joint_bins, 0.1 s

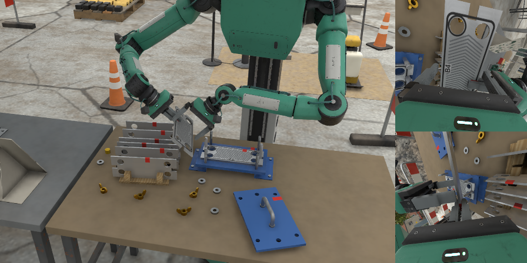R joints 19 55 -35 108 99 -79 11, 433 -237 1088, -24 67 -71, 24 -67 -71, 5. L joints 51 13 -88 103 34 -50 115, 453 -191 1074, 24 -66 -71, 24 -67 70, 110. Torso joints 909. Base. Camera 1679 280 1879, -80 -28 -53, -34 94 1

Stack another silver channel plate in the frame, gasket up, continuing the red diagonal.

128 128 128 128 128 128 128 0 128 127 128 128 129 127 128 162 128 128 128 128
